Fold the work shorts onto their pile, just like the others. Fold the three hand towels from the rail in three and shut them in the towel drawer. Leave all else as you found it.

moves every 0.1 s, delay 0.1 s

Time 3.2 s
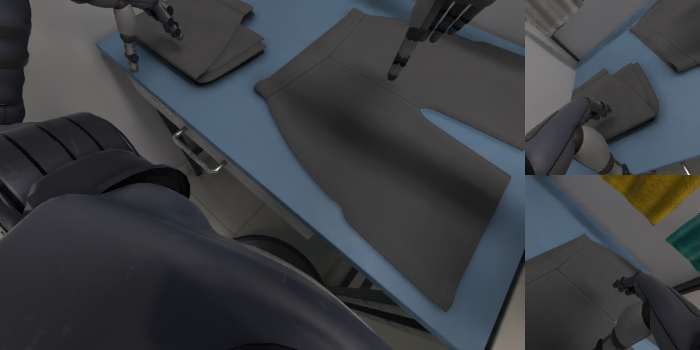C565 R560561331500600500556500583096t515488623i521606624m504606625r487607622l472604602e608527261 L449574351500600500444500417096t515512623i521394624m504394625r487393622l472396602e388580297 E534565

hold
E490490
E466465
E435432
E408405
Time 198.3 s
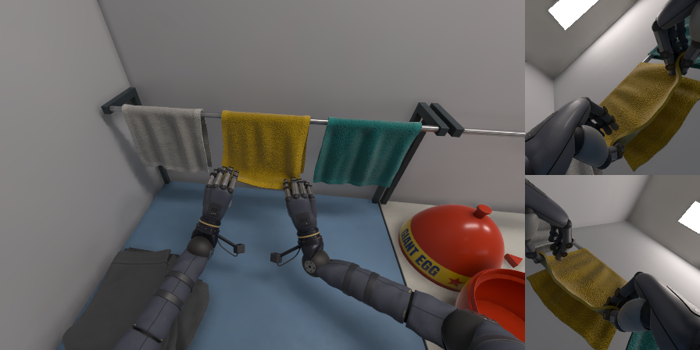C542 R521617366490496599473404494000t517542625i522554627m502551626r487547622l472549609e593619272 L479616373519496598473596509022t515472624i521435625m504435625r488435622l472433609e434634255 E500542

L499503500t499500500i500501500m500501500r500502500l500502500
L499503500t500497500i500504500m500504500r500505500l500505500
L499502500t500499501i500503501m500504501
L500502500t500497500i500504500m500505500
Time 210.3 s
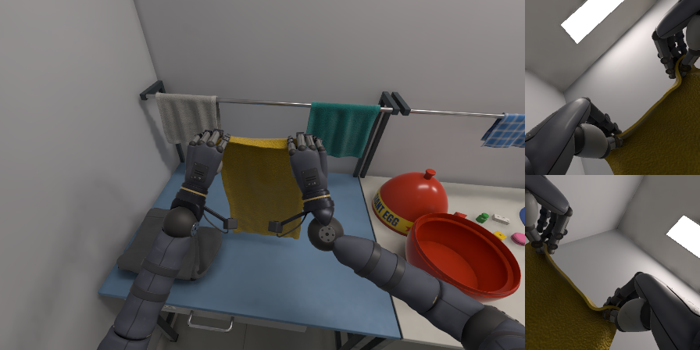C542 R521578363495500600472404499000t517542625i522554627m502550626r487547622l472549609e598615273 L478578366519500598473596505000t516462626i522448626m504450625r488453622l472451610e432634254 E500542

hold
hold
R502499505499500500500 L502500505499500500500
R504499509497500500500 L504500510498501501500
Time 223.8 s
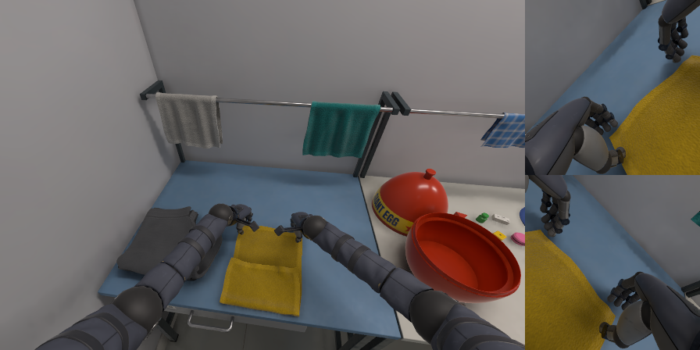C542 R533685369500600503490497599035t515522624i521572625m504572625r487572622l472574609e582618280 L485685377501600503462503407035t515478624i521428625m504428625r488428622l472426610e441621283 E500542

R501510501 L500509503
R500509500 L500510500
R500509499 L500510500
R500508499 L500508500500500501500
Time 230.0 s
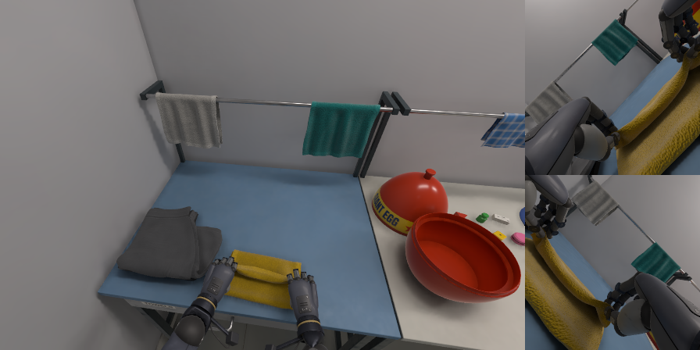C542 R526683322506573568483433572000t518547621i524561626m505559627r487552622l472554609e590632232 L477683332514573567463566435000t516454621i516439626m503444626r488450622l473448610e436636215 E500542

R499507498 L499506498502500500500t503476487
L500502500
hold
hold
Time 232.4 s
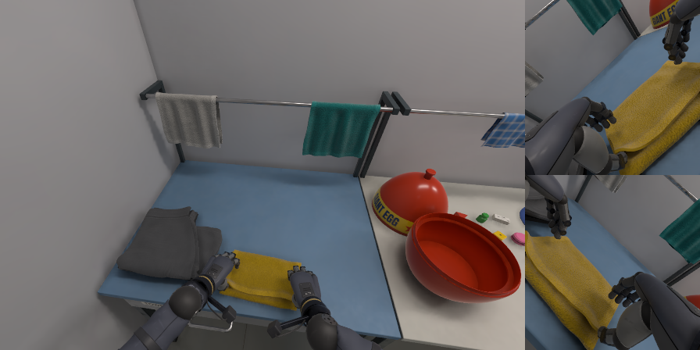C542 R526682317497596526489473596050t515515624i521579625m504579625r487580622l472582610e596629236 L476682328511596525462527412050t515485624i521421625m504420625r488420622l472418610e415632230 E500542

Rt500499500 L500500500
hold
R500498500t500498500i500502500m500502500r500502500l500502499 L500499500t500502500i500498500m500498500r500498500l500498500
R500492498502499499500t500498500e503498502 L500492498503500502500e498499496
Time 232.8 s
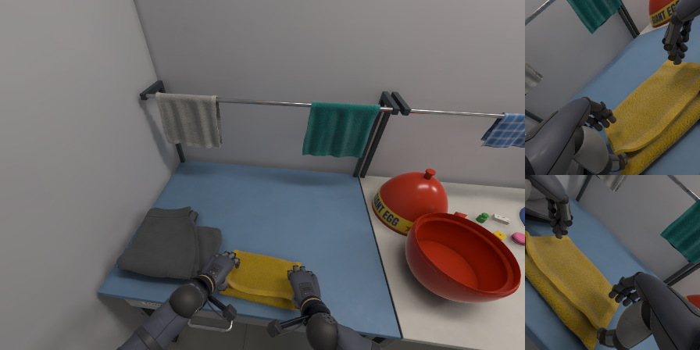C542 R525682317497596526489474596052t515513624i521580625m504580625r487581622l472583610e596629236 L476682328511597524462526411052t515486624i521420625m504420625r488419622l472417610e415632231 E500542

R500484496505499497500t500496500i500504500m500504500r500504500l500504500e504497500 L500484495506500503500t500504500i500497500m500497500r500497500l500497500
R499474496507498495500t500496500i500504500m500504500r500504500l500504500 L500476494508500503500t501504500i500496500m500496500r500496500l500497500
R499468496509497495500 L500470496509500502500
R499466500509496496500t500495500i500505500m500504500r500504500l501501500 L500467499509500501500t500505500i500495500m500495500r500496500l501498500
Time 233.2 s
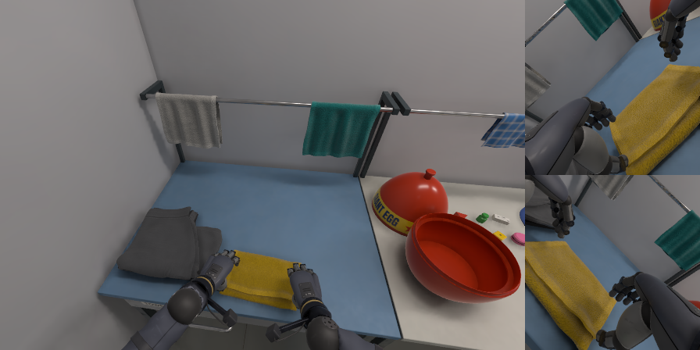C542 R525675316501595532486468594059t515510624i521584625m504584625r487584622l472587609e598628236 L476676327508595531461532414058t515490624i521417625m504417625r488416622l472413610e414632227 E500542

R500466503508496498500i500503500l500503500 L501467501509500499500t500503500i500497500m500497500l500497499
R501467508508496499500t500495500i500505500m500505500r500505500l500504499 L501468504509500498500t500505500i500495500m500495500r500495500l500495498
R501467511509496500500e510493508 L502468507508500499500i500498500m500497500r500497500l500497499
R501467514509496500500t500495500i500505500m500505500r500505500l500504498e510493512 L503468508508501499500t500505500i500496500m500496500r500495500l500494498
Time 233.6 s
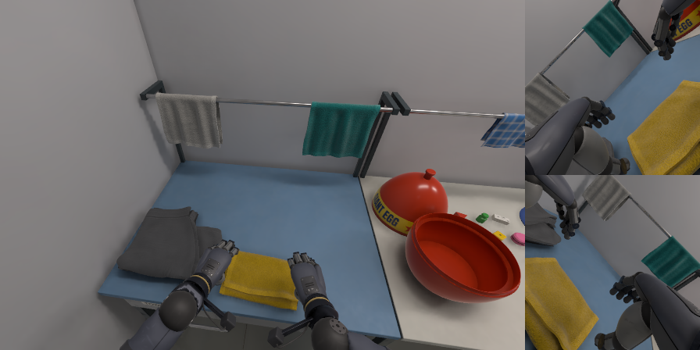C542 R525660318502590545479457588068t515505624i521588625m504588625r487589622l472591609e601626236 L476661328508589544461544419067t515494624i521412625m504412625r488412622l473411609e414632223 E500542

R502469516508496500500e509493513 L502468511509500498500r500497500
R502469521508496500500t500496500i500504500m500504500r500504500l500505498 L502468514508500498500t500504500i500496500m500496500r500496500l500495498
R502470524509496499500t500496500i500503500m500504500r500504500l499506498 L504468516508500499500t500503500l500498499
R502470528509496499500m500503500 L504470518508500499500t500504500i500497500m500496500r500497500l500498499
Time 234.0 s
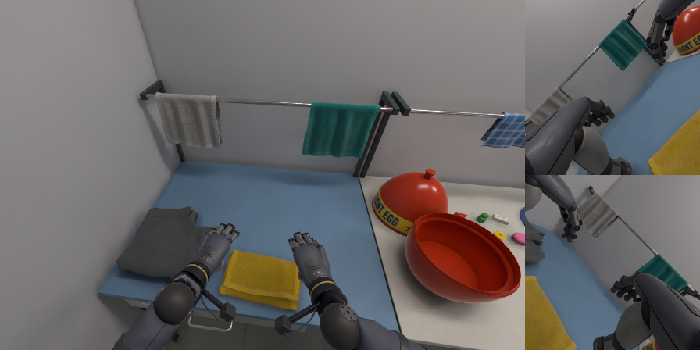C542 R526645326499583556474446580078t515500624i521593625m504593625r487594622l473592608e605623242 L477646333510583555462554425076t515499624i521408625m504408625r487407622l473405607e415632226 E500542

R503472530508496500500i500502500 L504471520508500498500i500497500r500497500l500498499
R503478527506497500500 L504476519507500498500
R503484521505498500500 L503483514505500499500
R501492511 L502491507
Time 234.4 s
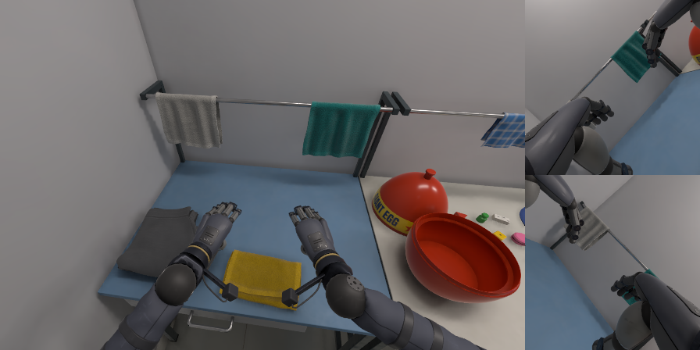C542 R527633338497576565469437571084t515497624i521596625m504596625r487597622l472597606e607620250 L479633341512576564463563432084t515503624i521404625m504404625r487403622l472403606e417633233 E500542

R500497503501499500500 L501497502501500500500
R500499499
hold
hold
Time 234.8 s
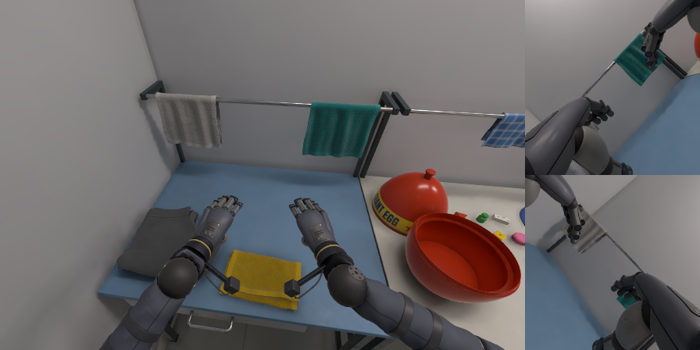C542 R527631342496574567468436569084t515497624i521597625m504596625r487597622l472597606e607619251 L480631344512574566463565433084t515503624i521404625m504404625r487403622l472403606e418634235 E500542

hold
B501500504
B503500517
B505500535
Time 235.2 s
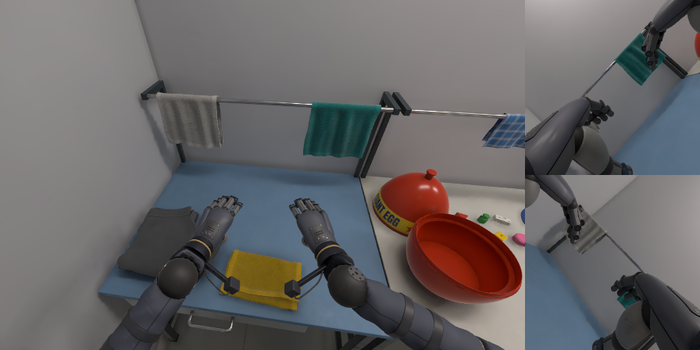C542 R527631341495574567468436569084t515497624i521597625m504596625r487597622l472597606e607619251 L480631344512574566463565433084t515503624i521404625m504404625r487403622l472403606e418634235 E500542

R498500501 L498501500 B507500550
B509501560
R498500501 L498500500 B511501564
Re501498503 B510501562
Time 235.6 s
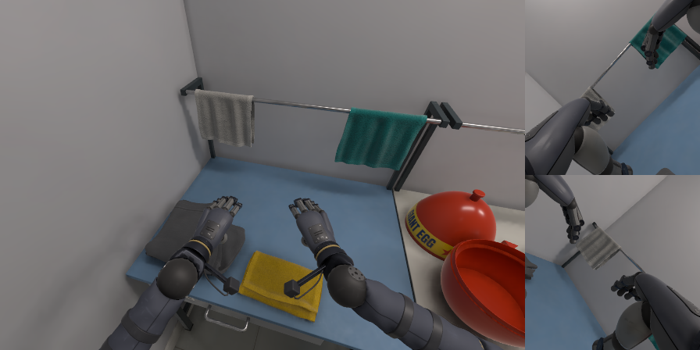C542 R527631341495574567468436569084t515497624i521597625m504596625r487597622l472597606e608619248 L479631343512574566463565433084t515503624i521404625m504404625r487403622l472403606e418634236 E500542

B509500555
B507500543
B504500528
B502500511
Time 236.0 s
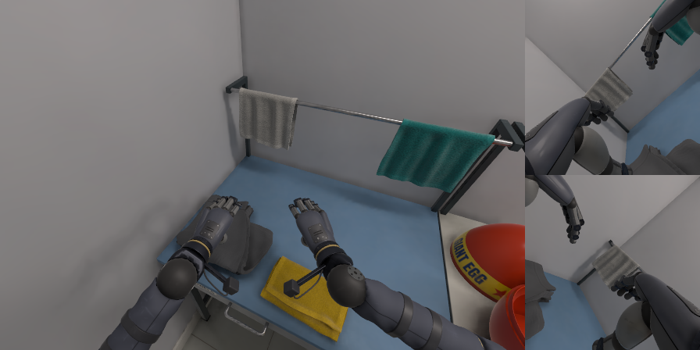C542 R527631341496574567468436569084t515497624i521597625m504596625r487597622l472597606e608618250 L479631343512574566463565433084t515503624i521404625m504404625r487403622l472403606e418633235 E500542

R502500498 L502499500 B508500499
R502500499 B520500493
B533500491
B544500489
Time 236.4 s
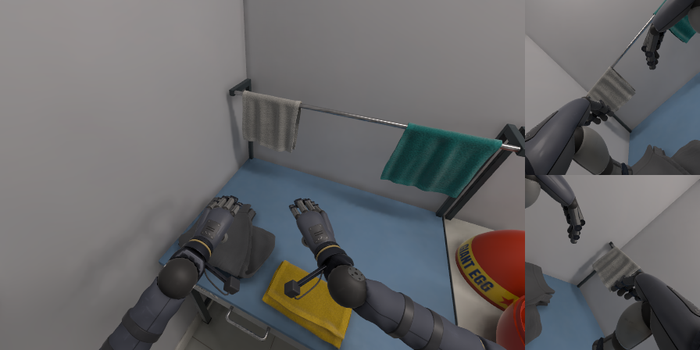C541 R527630342495574567468435569084t515497624i521597625m504596625r487597622l472597606e607619253 L480630344512574566463565434084t515503624i521404625m504404625r487403622l472403606e418634235 E500542

L499503505 B553499486
B559499485
B561499486
B561499486
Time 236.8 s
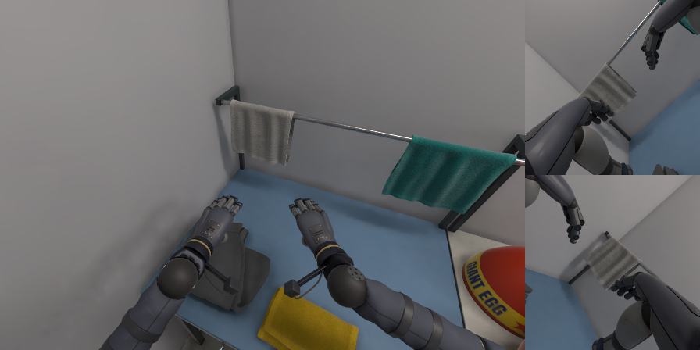C542 R527631341496574567468436569084t515497624i521597625m504596625r487597622l472597606e608618249 L480631343512574566463565433084t515503624i521404625m504404625r487403622l472403606e418634231 E500542

B558499486
B551499489
B542500491
B531500493
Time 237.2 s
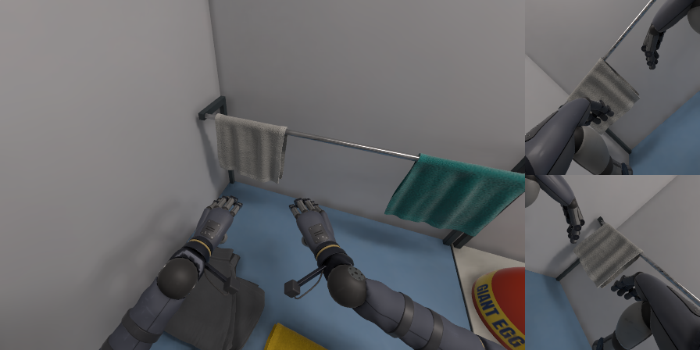C542 R527631341495575567468436570084t515497624i521597625m504596625r487597622l472597606e607618248 L480631343512575566463565433084t515503624i521404625m504404625r487403622l472403606e418633230 E500542

B519500495
hold
hold
B500500500
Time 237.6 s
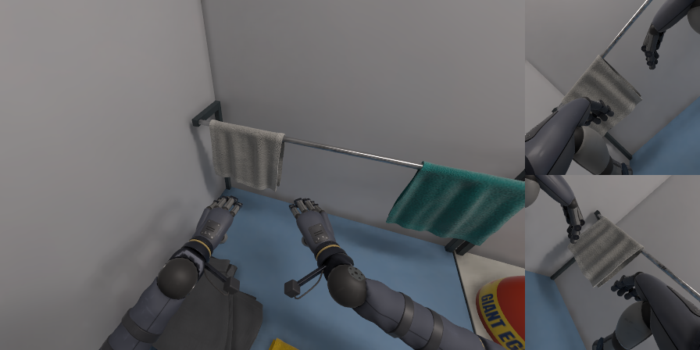C542 R527631341495574567468436570084t515497624i521597625m504596625r487597622l472597606e607618251 L480631343512575566463565433084t515503624i521404625m504404625r487403622l472403606e418633233 E500542

R500502499 L500502499
R500510502e500509500 L500510502e500509500
R500518502e500518501 L500519502e500518501
R500523500e500523500 L500524500e500522500
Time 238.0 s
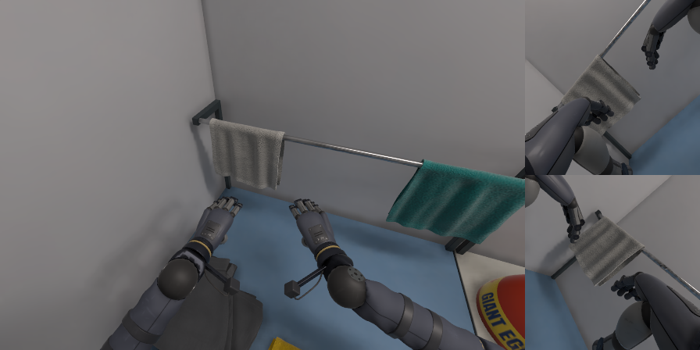C542 R527632341496574567468436569084t515497624i521597625m504596625r487597622l472597606e607617251 L480632343512574566463565433084t515503624i521404625m504404625r487403622l472403606e418632234 E500542

R500525499e499523498 L500524499e501522498
R500523499e499522498 L500523499e501521499
R500521500e500521500 L500521500e500520500
R500521501e500520501 L500520501e500520500
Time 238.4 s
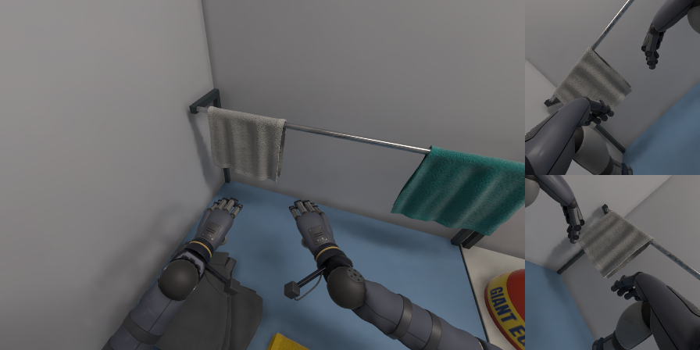C542 R527633342496574567468435569084t515497624i521597625m504596625r487597622l472597606e607618251 L480633344512574566463565433084t515503624i521404625m504404625r487403622l472403606e418633234 E500542

R500520500e500520500 L500520500e500520500
R500517499e500519501 L500517500e499520501
R500512500e501517503 L500511499e498518503
L500504500e499510503
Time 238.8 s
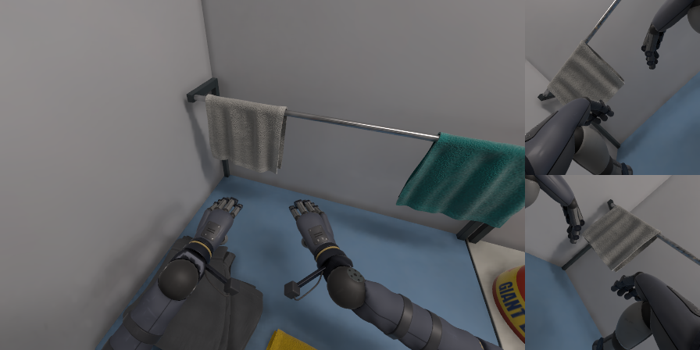C542 R527632341496574567468436569084t515497624i521597625m504596625r487597622l472597606e607618251 L480632344512574566463565433084t515503624i521404625m504404625r487403622l472403606e418633234 E500542

R500500500
hold
hold
hold
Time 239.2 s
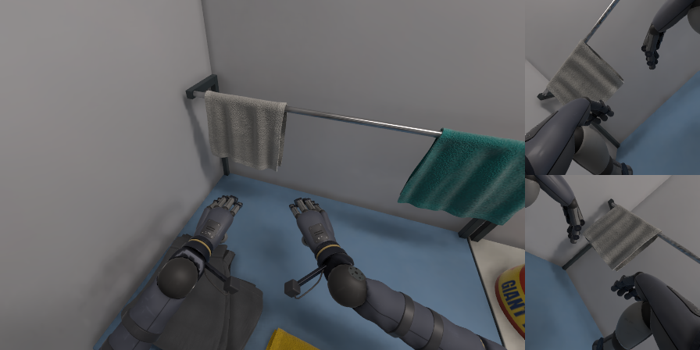C542 R527631342495574567468436569084t515497624i521597625m504596625r487597622l472597606e608618252 L480631344512574566463565433084t515503624i521404625m504404625r487403622l472403606e418634235 E500542

R495496505504500500500 L497496507503501499500
R489491510508500500500 L493490514507502498500
R482486516512500501500 L489484522512502496500
R478482520515500501500 L487481528515503495500
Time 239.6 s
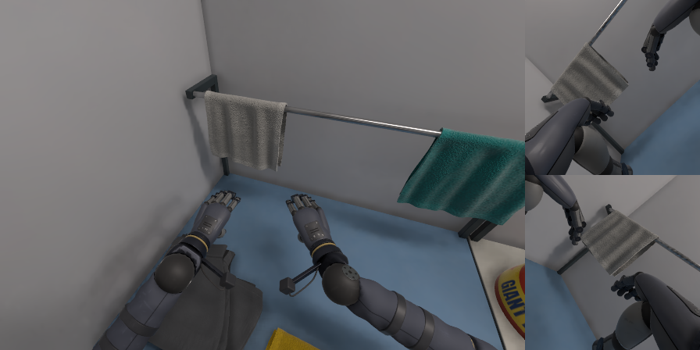C542 R525629344495570571468432565084t515497624i521597625m504596625r487597622l472597606e605620253 L478629347514571569463569437084t515503624i521404625m504404625r487403622l472403606e416633236 E500542

R478482520517500501500 L486481529516504495500
R480484520518501501500e472513506 L486482528517503495500
R481487518517501502500e474510507 L488485527517503495500
R482488517517500502500 L489487526516502495500
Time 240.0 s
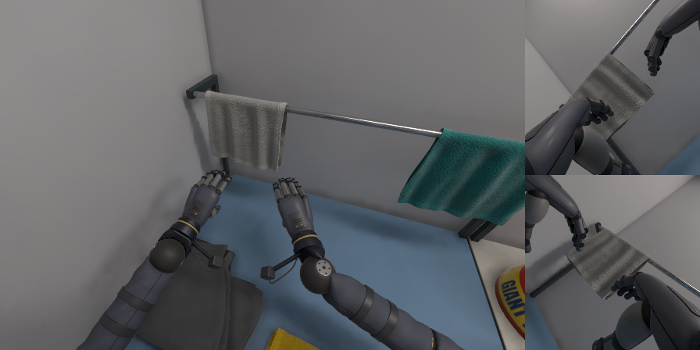C542 R515620354495548588470415544084t515497624i521597625m504596625r487597622l472597606e593627255 L472619361523548585467586461084t515503624i521404625m504404625r487403622l472403606e415632242 E500542

R483490517517500501500 L489489525516500494500
R483491516517499501500 L490490524517499494500
R484491515518499501500 L491491523517498494500
R485493514518499501500 L492492522516498494500
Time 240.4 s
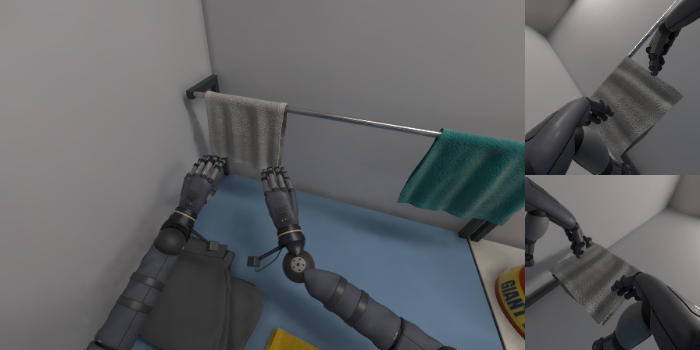C542 R507615362494523597471406521084t515497624i521597625m504596625r487597622l472597606e583629260 L468613373527523594475595484084t515503624i521404625m504404625r487403622l472403606e424634248 E500542

R485494514517499501500 L492494521516498495500
R486495513516500501500 L492495520516498495500
R489496510513500501500 L493497516513498495500
R493497506510499501500 L496498510509498497500
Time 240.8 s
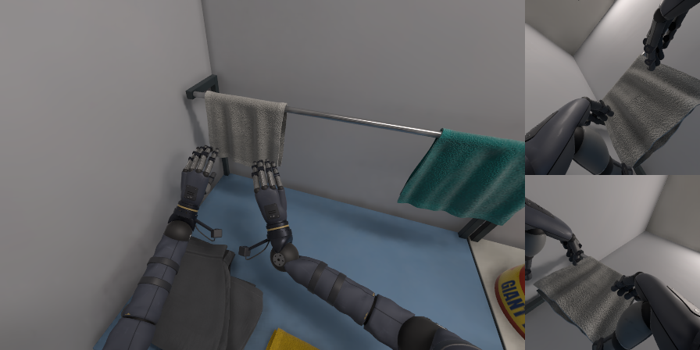C542 R500611368493498600473404496084t515497624i521597625m504596625r487597622l472597606e575626271 L464609382525498597483598507084t515503624i521404625m504404625r487403622l472403606e435633258 E500542

R497498502 L498498504505499498500
R499499500
R500500500500500500500
hold
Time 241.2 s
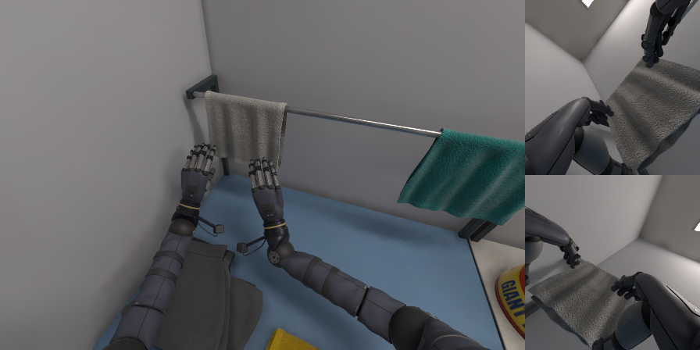C542 R499610369492492599474404490084t515497624i521597625m504596625r487597622l472597606e572625275 L463609384523491597486598513084t515503624i521404625m504404625r487403622l472403606e438632264 E500542

hold
R502501504501500500500 L502501503501500500500
R503502507503500500500 L504502506502500500500
R504503511504500500500 L505503509503500499500
